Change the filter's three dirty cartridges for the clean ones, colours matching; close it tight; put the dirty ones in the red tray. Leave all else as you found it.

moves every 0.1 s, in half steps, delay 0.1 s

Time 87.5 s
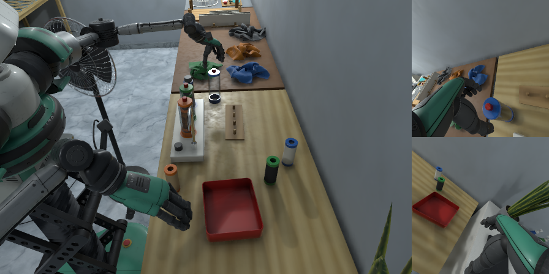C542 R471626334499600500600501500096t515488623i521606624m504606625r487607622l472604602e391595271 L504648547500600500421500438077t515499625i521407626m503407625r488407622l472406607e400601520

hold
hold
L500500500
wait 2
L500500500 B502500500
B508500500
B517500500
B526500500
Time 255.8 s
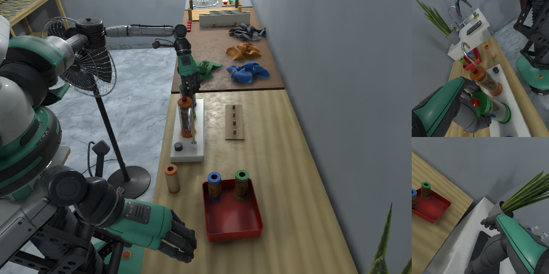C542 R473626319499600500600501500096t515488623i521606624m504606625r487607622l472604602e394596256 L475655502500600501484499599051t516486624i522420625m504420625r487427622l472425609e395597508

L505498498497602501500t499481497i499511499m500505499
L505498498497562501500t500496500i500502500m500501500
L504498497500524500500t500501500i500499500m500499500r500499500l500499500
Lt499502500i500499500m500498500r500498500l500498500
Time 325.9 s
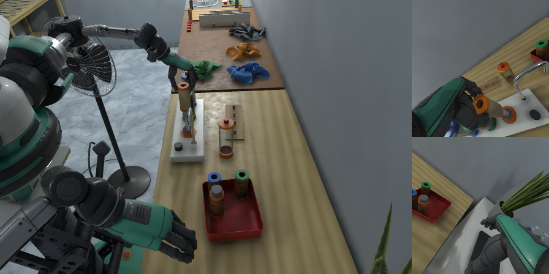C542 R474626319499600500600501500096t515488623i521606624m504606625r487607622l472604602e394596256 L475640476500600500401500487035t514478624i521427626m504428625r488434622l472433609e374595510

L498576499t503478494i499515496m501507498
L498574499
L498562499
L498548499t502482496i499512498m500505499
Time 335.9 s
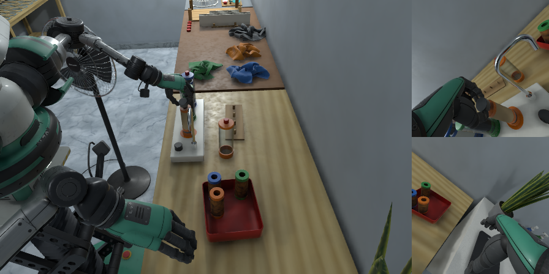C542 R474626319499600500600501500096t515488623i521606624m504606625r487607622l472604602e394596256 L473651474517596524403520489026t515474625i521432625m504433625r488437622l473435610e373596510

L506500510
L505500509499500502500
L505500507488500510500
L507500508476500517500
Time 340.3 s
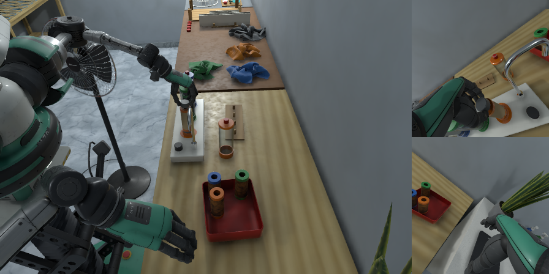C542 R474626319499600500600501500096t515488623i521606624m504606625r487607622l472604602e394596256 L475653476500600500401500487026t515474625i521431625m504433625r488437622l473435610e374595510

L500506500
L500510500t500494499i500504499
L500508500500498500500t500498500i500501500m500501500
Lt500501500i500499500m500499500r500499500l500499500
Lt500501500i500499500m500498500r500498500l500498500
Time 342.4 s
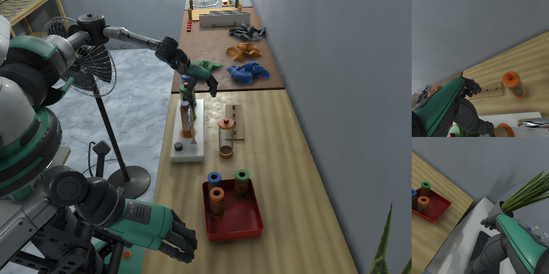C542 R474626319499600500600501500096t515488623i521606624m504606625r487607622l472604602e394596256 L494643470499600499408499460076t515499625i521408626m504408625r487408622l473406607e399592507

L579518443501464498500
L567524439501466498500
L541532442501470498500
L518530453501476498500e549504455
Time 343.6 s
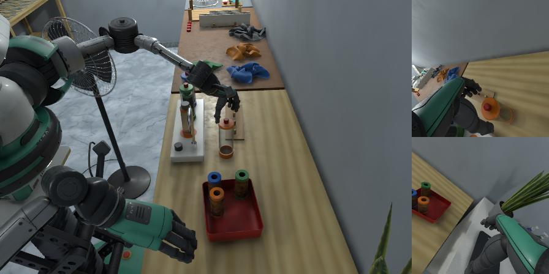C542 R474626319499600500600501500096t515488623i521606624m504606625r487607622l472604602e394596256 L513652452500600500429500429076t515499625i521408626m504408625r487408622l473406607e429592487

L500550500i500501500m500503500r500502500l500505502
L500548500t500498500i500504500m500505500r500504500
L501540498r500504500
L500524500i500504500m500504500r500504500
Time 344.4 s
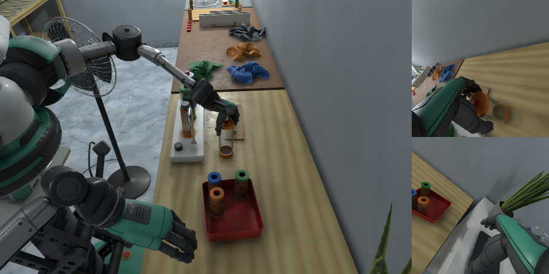C542 R474626319499600500600501500096t515488623i521606624m504606625r487607622l472604602e394596256 L514665452500600500429500429067t515496625i521413626m504414625r488413622l473411609e430597486

Lt500491500i500511500m500510500r500511500l500510500
Lt500491500i500504500m500505500r500505500l500503499
Lt500502500m499500500r500505500l500503500
Lt501477496i500512498m500506498l500503500
Lt504454485i499526493m500514496
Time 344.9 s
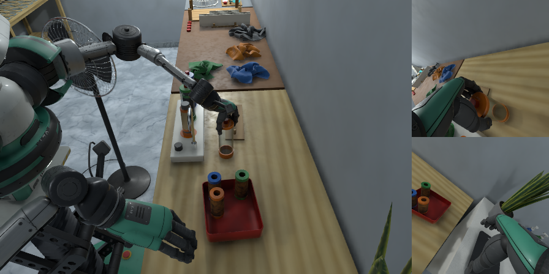C542 R474626319499600500600501500096t515488623i521606624m504606625r487607622l472604602e394596256 L514665452500600500429500429054t515489625i521420626m504420626r488423622l473420609e430597486

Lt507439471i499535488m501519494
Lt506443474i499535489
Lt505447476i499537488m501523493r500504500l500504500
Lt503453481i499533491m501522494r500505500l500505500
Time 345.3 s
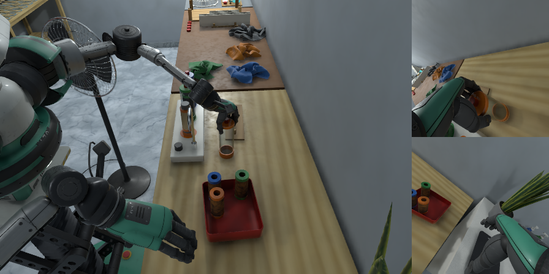C542 R474626319499600500600501500096t515488623i521606624m504606625r487607622l472604602e394596256 L514665452500600500429500429049t516484624i521420625m503420625r488425622l473424609e430597486

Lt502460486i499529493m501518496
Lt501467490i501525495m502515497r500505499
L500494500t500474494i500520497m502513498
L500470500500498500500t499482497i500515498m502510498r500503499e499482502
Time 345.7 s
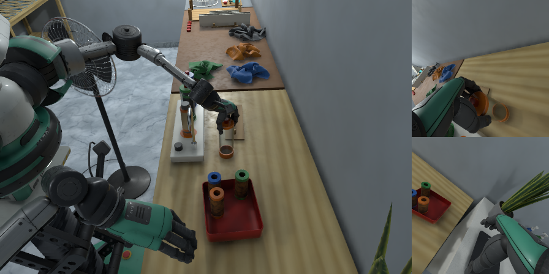C542 R474626319499600500600501500096t515488623i521606624m504606625r487607622l472604602e394596256 L514665452500600500429500429050t516486624i521421625m503421625r487429622l473428609e430597486

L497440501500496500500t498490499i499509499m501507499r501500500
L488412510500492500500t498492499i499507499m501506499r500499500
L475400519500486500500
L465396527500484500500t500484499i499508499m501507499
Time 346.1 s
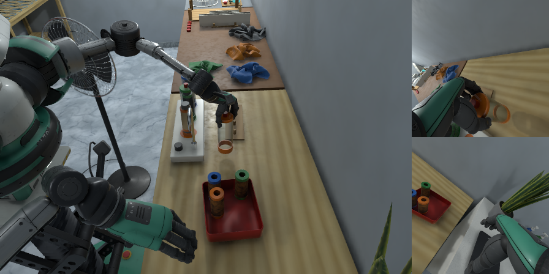C542 R474626319499600500600501500096t515488623i521606624m504606625r487607622l472604602e394596256 L513654453500600500431500427051t514489624i521423625m504422626r488430622l473428609e429593487

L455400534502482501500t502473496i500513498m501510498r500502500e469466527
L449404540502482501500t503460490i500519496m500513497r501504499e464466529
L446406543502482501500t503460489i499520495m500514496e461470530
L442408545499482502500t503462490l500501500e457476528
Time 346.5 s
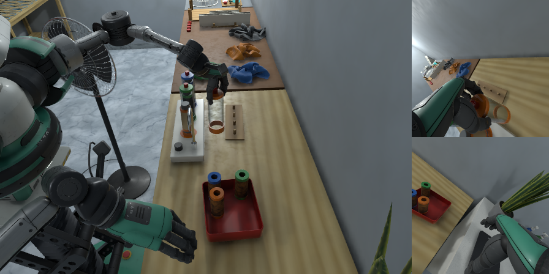C542 R474626319499600500600501500096t515488623i521606624m504606625r487607622l472604602e394596256 L504634460500600500441500419049t515488624i521424625m504422626r487429622l473428609e422586493

L436416549499482502500t503466492i499519496e452482530
L433422552499482502500t502470494i500516497m501512497r500503499
L428428556502482501500t500476496i500513498m501510498r500502500
L422446560502482501500t499482497i499510498m501509498r500501500
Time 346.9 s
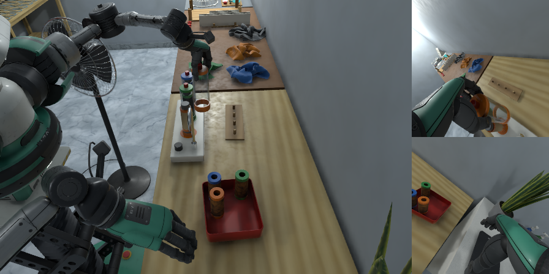C542 R474626319499600500600501500096t515488623i521606624m504606625r487607622l472604602e394596256 L491616470501600500452500412049t516488625i521424625m504422626r487429622l472429609e412582500

L418466563501482503500t499486498i499508499m500508498
L429498555499484502500t499488499i499507499m500507498
L446522543499488502500t500483498i499508499m500508498
L471522524t501475496i499512498m500510498
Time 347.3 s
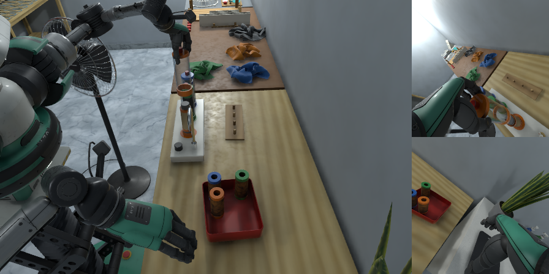C542 R474626319499600500600501500096t515488623i521606624m504606625r487607622l472604602e394596256 L475608482501600500463500407050t515489624i521424625m504423626r487429622l472429609e399584506

L490510506t502465492i500517496m500512497r501503499
Lt502464492i500518496
Lt502465492i500517496
L501500498t501469494i499516497
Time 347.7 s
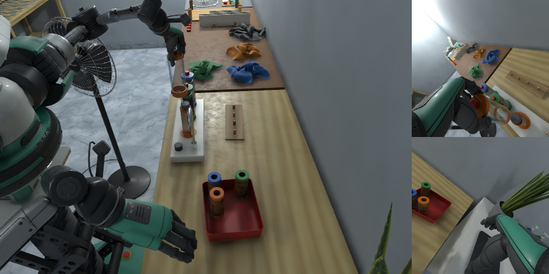C542 R474626319499600500600501500096t515488623i521606624m504606625r487607622l472604602e394596256 L471612485500600500466500406049t515488624i521425625m504423626r487429622l472429609e395586508

L511506486t501472494i499514497m501511497r500502500
L520512472t501475496i499513498m501510498
L526518466t501478497i499511498r500501500
L524522469t501480497i499510498m500509498
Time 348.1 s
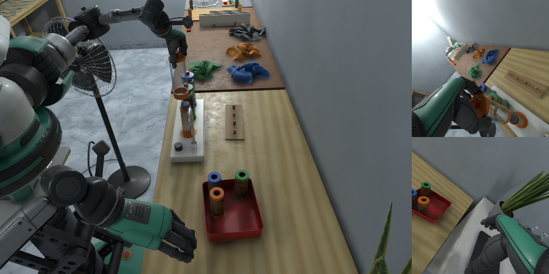C542 R473626319499600500600501500096t515488623i521606624m504606625r487607622l472604602e394596256 L473613482500600500466500406049t515488624i521425625m504423626r487429622l472429609e398586507

L514526480t500481498
L503530493i499509499
L498532499t500476496i499511498r501502499e495504502
L499534502t501472495i500513498m501510497e495502502
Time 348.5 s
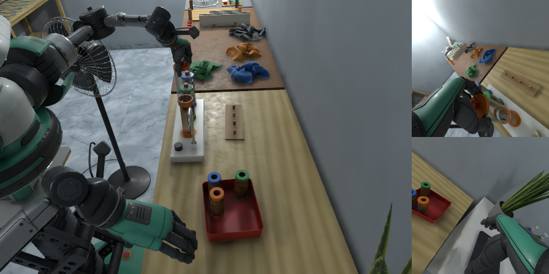C542 R474626319499600500600501500096t515488623i521606624m504606625r487607622l472604602e394596256 L477619477499600500466500406050t515489625i521425625m504423626r487429622l472429609e402586505

L500536500t501471494i500514497m501511497
L498544499
L498556499t501473495
L498568499
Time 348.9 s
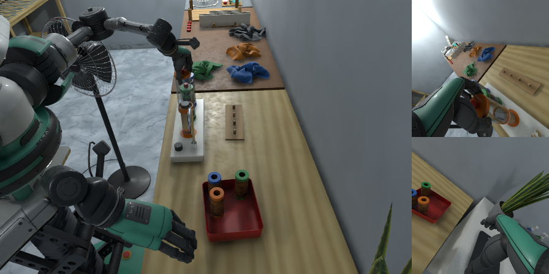C542 R474626319499600500600501500096t515488623i521606624m504606625r487607622l472604602e394596256 L477627477500600500466500406049t515488624i521425625m504423626r488429621l472429609e401587506

L497574496t501474496i499513498r500501500
L497574496
L499572497t500475496m500510497
L498564499t500476496
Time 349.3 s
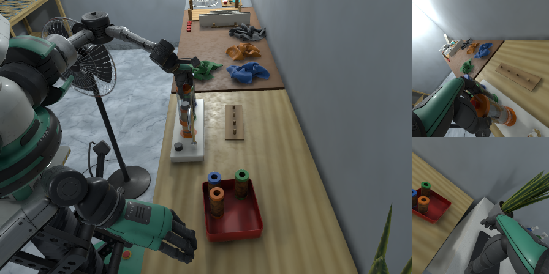C542 R474626319499600500600501500096t515488623i521606624m504606625r487607622l472604602e394596256 L476643477499600500466500406050t516488625i521425626m504423626r488428622l472429609e401591506

L498550499t500477497i499512498
L500534500
L500516500
Lt501472495i500512498
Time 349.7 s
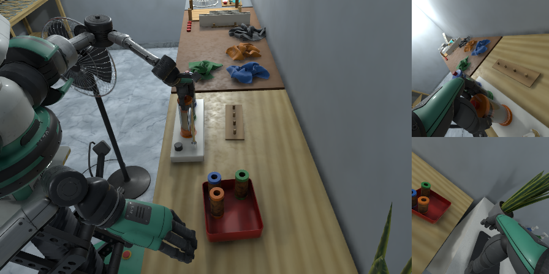C542 R474626319499600500600501500096t515488623i521606624m504606625r487607622l472604602e394596256 L477653477500600500466500406050t515489625i521425625m504423625r488429622l472429609e402593506

Lt501469494i500514497m501511498r500502500
Lt501468494i500515497
Lt501468493i499515497
L497500501t501469494r500503499e500494500
L497492501e500490500
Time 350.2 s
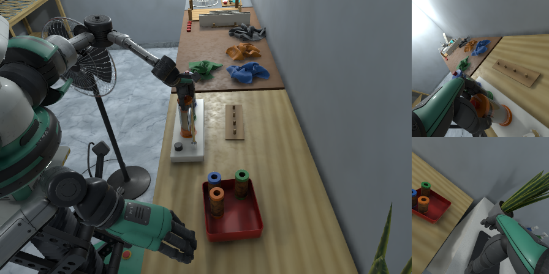C542 R473626319499600500600501500096t515488623i521606624m504606625r487607622l472604602e394596256 L477653477500600500466500406049t515488625i521425625m504423625r488429622l472429609e402594506

L496490503t501470494
L494492504t501472495i499514497m500511497r500502500
L494496504t500474496i499512498m500510498r500501500
L496502503t499476496i499511498m500509498
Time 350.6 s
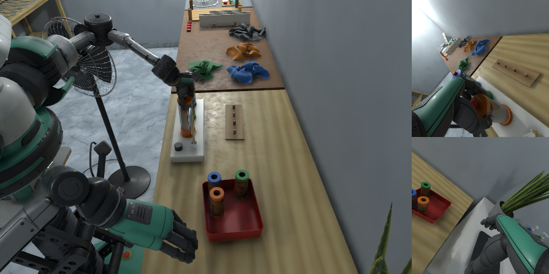C542 R474626319499600500600501500096t515488623i521606624m504606625r487607622l472604602e394596256 L476653477500600500466500406049t516489625i521425626m504423626r487430621l472429609e401592506

L496508503t499477497
L497512501t499478497i500511498
L500512500
L499512502t499477496
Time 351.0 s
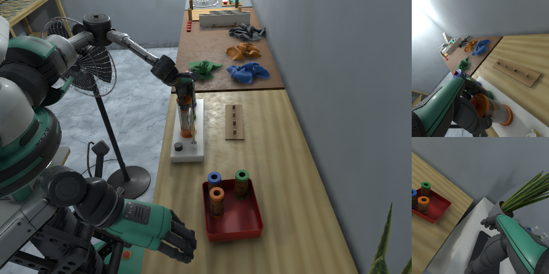C542 R473626319499600500600501500096t515488623i521606624m504606625r487607622l472604602e394596256 L476653477500600500466500406050t516489625i521425625m504423625r487429622l472429609e401593506

Lt499473495i499512498
Lt499471495i499513498m501510498
Lt499477497i499510498m501508498
L497512501t500493500i500504500m500503500
Lt500501500i501500500m499500500r500499500l500499500
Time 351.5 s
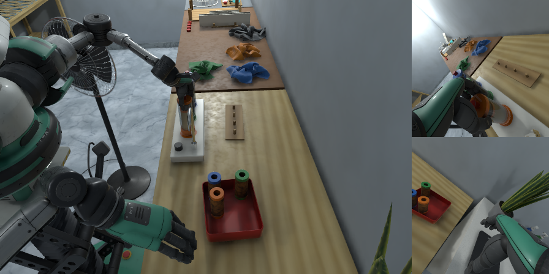C542 R473626319499600500600501500096t515488623i521606624m504606625r487607622l472604602e394596256 L476653477500600500466500406050t516489624i521425625m504423625r487429622l472429609e401593506

Lt500501500i500499500m500499500r500498500l500498500
Lt500501500i500498500m500498500r500497500l500497500
Lt500502500i500497500m500497500r500497500l500497500
Lt500504500i500492500m500493500r500493500l500493500
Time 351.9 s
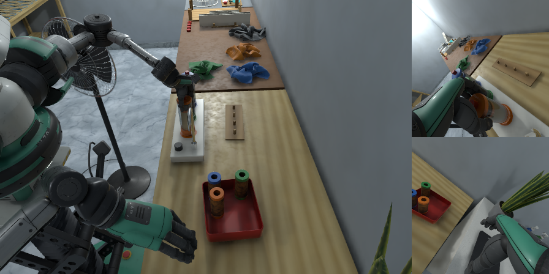C542 R474626319499600500600501500096t515488623i521606624m504606625r487607622l472604602e394596256 L476655477500600500466500406054t516492624i521423626m504422625r487428622l472428609e401593506

Lt499509500i500487500m500489500r500483500l500483499
Li500488500m500489500r500483500l500484499
Lt499503500
hold
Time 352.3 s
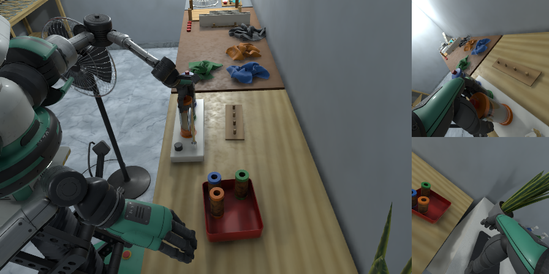C542 R474626319499600500600501500096t515488623i521606624m504606625r487607622l472604602e394596256 L476655477500600500466500406073t516499625i521411626m504411626r487413622l472412609e401593506

L497498496t500498500l500498499
L495498493l500498499
hold
hold
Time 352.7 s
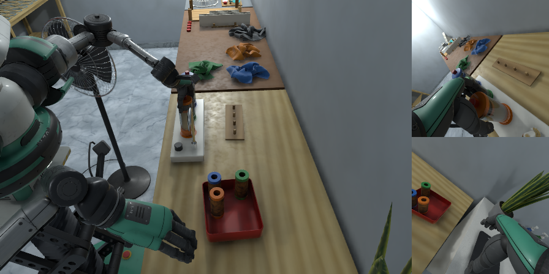C542 R474626319499600500600501500096t515488623i521606624m504606625r487607622l472604602e394596256 L475654477500600500466500406075t515498625i521409626m504408625r487408622l472408608e401593506

hold
L500500500500488500500t500495500i500504500m500505500r500505500l500510502
L500500500500472500500t500490500i500510500m500511500r500511500
L503500499501440498500t500489500i500511500m500511500r500511500
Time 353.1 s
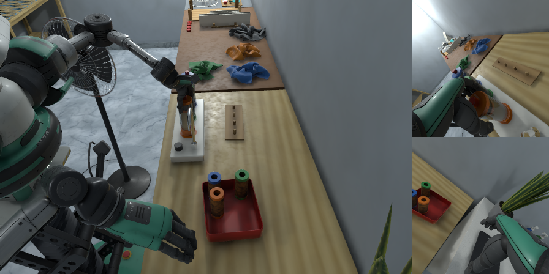C542 R474626319499600500600501500096t515488623i521606624m504606625r487607622l472604602e394596256 L475655476500600500469500405073t515497625i521409626m504409626r487409622l472409608e402593506

L503500499501420498500t500494500i500502500m500501500r500504500l500501500
L501500498502442501500t501473495i499513498m500507498r500503500l500502500
Lt500497500i500503500m500502500r500502500l500503500
L497498501500496500500t501480496i500514498m500509498r500505500l500505500
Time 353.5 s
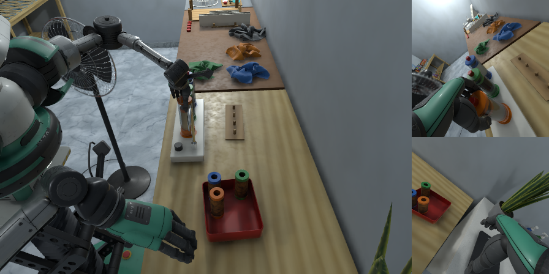C542 R474626319499600500600501500096t515488623i521606624m504606625r487607622l472604602e394596256 L476655476500600500512500401052t515485624i521418626m504417625r487419622l472417609e412594501

L497498501t503463489i500524496m501514497
Lt507443474i499534491m501519495
L500500500500508500500t506446475i499532491
L502500501499542502500t506447476i498534490m500522495r500504500l500503500
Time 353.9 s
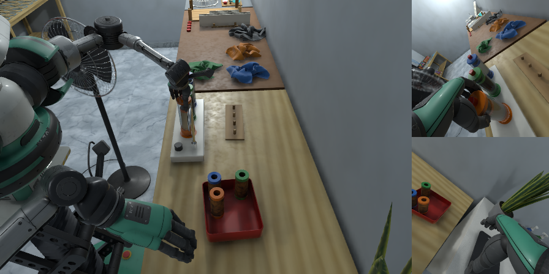C542 R473626319499600500600501500096t515488623i521606624m504606625r487607622l472604602e394596256 L475655476500600500514500401049t515483624i522420625m504419625r487423622l472421609e412594501

L500500500499580502500t505453481i498531492m500520495r500505500l500505500e441494529
L497500501500600500500t504460486i498527494m501517496
L497500501498604499500t502466490i500522496m501514497r501505499
L499500502498604499500t500474494i500517498m501511498r501503499
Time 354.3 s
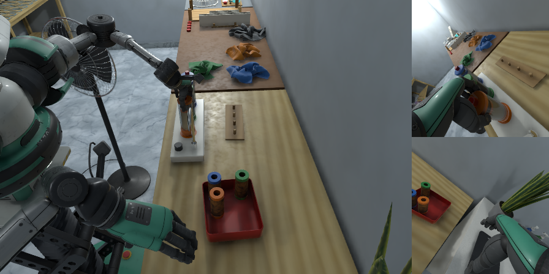C542 R474626319499600500600501500096t515488623i521606624m504606625r487607622l472604602e394596256 L476655476499600500467500406049t517484624i520420625m503419625r487427622l472426609e402593506

L499500502500606500500t498483497i500513499m501509499r500501500
L499500502500606500500t497488498i500509499m501507499r500499500
L499502502497604501500t497491498i500507499m501505499
L499502502497598501500t497489498r500501500
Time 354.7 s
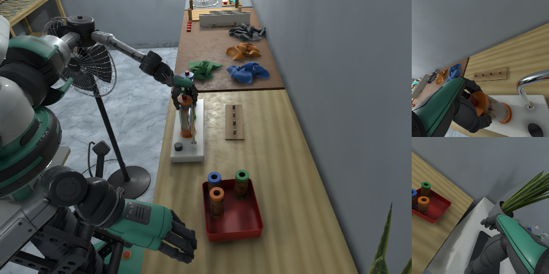C542 R474626319499600500600501500096t515488623i521606624m504606625r487607622l472604602e394596256 L475655476499600501411499455051t517486625i521421625m504420625r487428622l472426609e382594510

L499500502498594499500t499481497i499510499m501506499r500502500e463506498
L499500502496590498500t501468493i499516498m500509499r500504499
L501500503496588500500t503455485i499524495m500514497r501506499
L501500503497588501500i499523495r501504499
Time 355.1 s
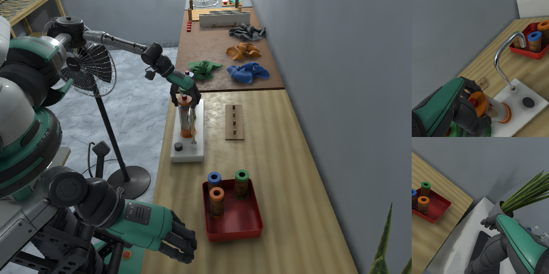C542 R473626319499600500600501500096t515488623i521606624m504606625r487607622l472604602e394596256 L475655476500600500404499530050t516486624i521421625m504421625r487429621l472426609e374595510

L504500502498592499500t502458487r501504499
L504500502498596499500t500462489i499521496m501513498r500503500
L504500502499600502500t499468492i499518497m501511498r500502500
L504500500499604502500t497475495i499514498m501508499r500501500e592488489
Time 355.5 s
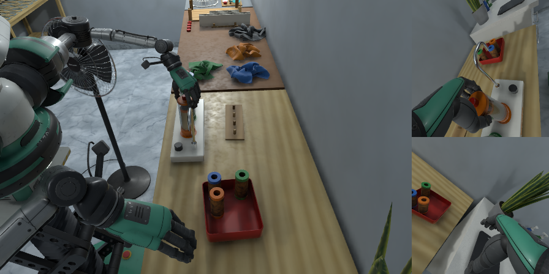C542 R473626319500600500600500500096t515488623i521606624m504606625r487607622l472604602e394596256 L475655476500600501436500577049t517485624i521421625m503421625r488429621l472426609e381595510

L504500500497604501500t496482497i499511499m501507499r500499500
L504498500497596501500t497489498i500507499m501504499
L505498498499560502500t499496500i500502500m500502500r500501500
L505498498500524500500t501500500i500499500m499500500r500501500l500499500
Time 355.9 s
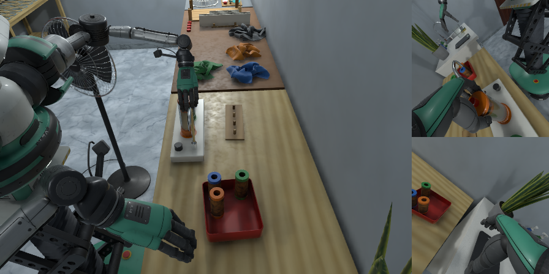C542 R473626319499600500600501500096t515488623i521606624m504606625r487607622l472604602e394596256 L475655477500600500504500600051t517486624i521421626m504421626r487429622l472426609e398593507

Lt500501500m499499500r500499500l500498500
Li500498500m500498500r500497500l500497500
Lt498501500i500498500m500497500r500496500l500497500
Lt498506500i500494500m500494500r500491500l500492500
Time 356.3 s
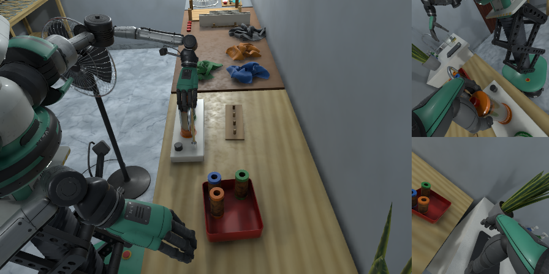C542 R473626319499600500600501500096t515488623i521606624m504606625r487607622l472604602e394596256 L475655476500600500514500599055t519489624i522419626m503419626r487428622l472425609e402593506

Lt497510500i499491500m500490500r500484500l500486499
Lt497507500i499494500m500494500
Lt498502500i499498500m500498500
L500500500500478500500t499498500
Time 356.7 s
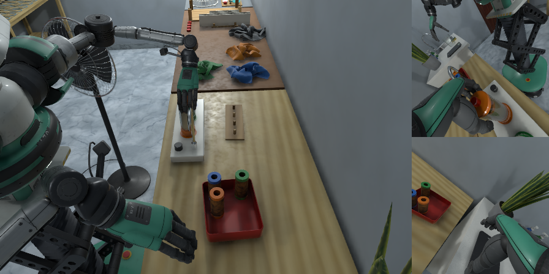C542 R474626319499600500600501500096t515488623i521606624m504606625r487607622l472604602e394596256 L475655476500600500514500599071t516497625i521411626m504411626r487413622l472411609e402593506

L500500500502438501500
L497500501502408501500
L496498500501396498500
L498498499501398498500
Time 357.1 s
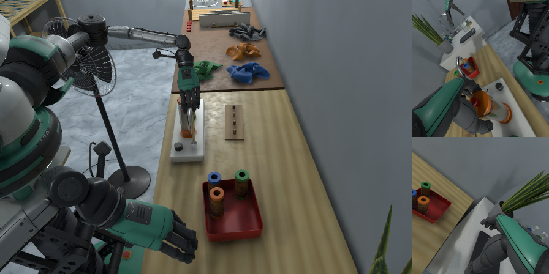C542 R474626319499600500600501500096t515488623i521606624m504606625r487607622l472604602e394596256 L475655476499600501476499597069t515495625i521411626m504411626r487411622l472410609e392594508

L501498498499402497500
L501500498499406497500e439506502
L501500498501410498500
L501498498501412498500
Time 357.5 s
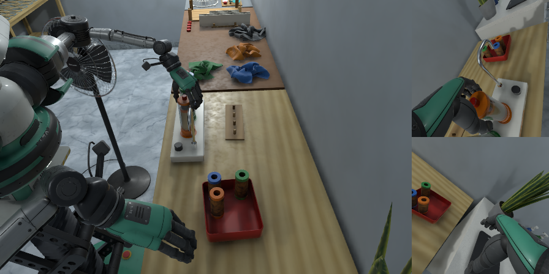C542 R474626319499600500600501500096t515488623i521606624m504606625r487607622l472604602e394596256 L475655476500600500414499550069t515495625i521411626m504411626r487411622l472410609e375595510

L501496498501412498500
L500500500500412500500
L500500500500408500500
L502500501503402499500
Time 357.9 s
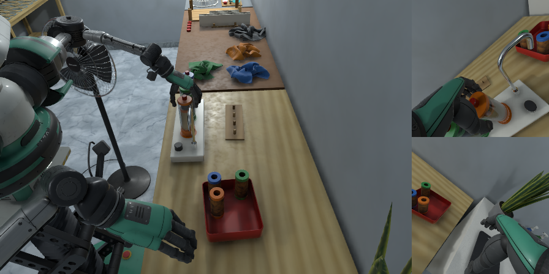C542 R473626319499600500600501500096t515488623i521606624m504606625r487607622l472604602e394596256 L475655476500600500400500497069t515495625i521411626m504411626r487411622l472410609e374594510

L502498501503398499500
L502498501502396501500e594494490
L501500503502394501500
L501498503504394502500e606484474
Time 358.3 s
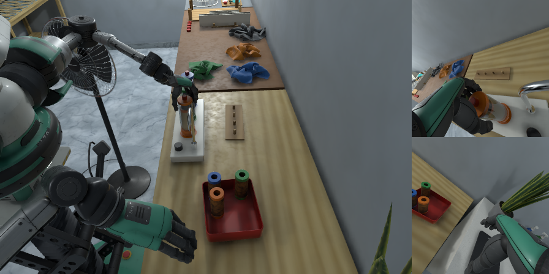C542 R474626319499600500600501500096t515488623i521606624m504606625r487607622l472604602e394596256 L475655476500600499427499432069t515495625i521411626m504412626r487411622l472410609e388595509

L498504499503396504500t500495500i500504500m500505500r500505500l501507501
L502498501504396502500t500491500i500509500
L500498500501396503500t500496500m500505500r500505500l500506500
L497498501501396503500t500497500i500504500m500505500r500505500l500503500e565502463
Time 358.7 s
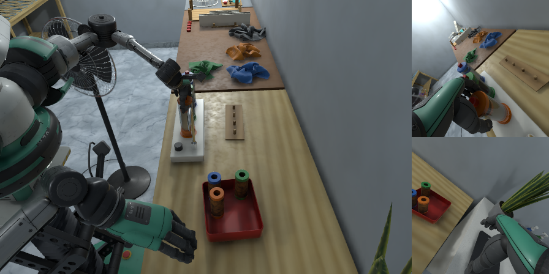C542 R474626319499600500600501500096t515488623i521606624m504606625r487607622l472604602e394596256 L476655476501600500494500400061t515491625i521415626m504415626r487415622l473415609e408593503

L497498501501418503500t500501500i500500499m500501500r500506500l500503500
L498498499502458501500t501486499i500507499m500503499r500506500l500503500
Lt502468494i500517498m501508498
Lt503458487i499523496m501511497
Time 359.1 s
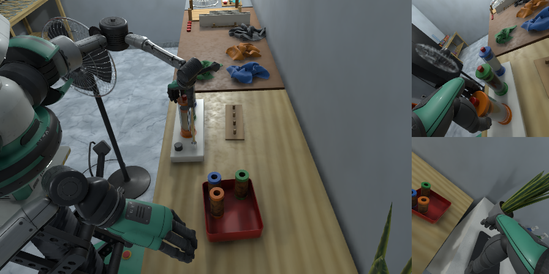C542 R474626319499600500600501500096t515488623i521606624m504606625r487607622l472604602e394596256 L475655477500600500548500412054t515487625i521418625m504418626r487421622l473419609e417594497

Lt506446476i499532492m501516496
Lt506448477
L497500501499524502500i498535490m501520495r500503500l500503500e489490508
L499500502497568501500t504454482i498531493m500519496r500505500l500505500
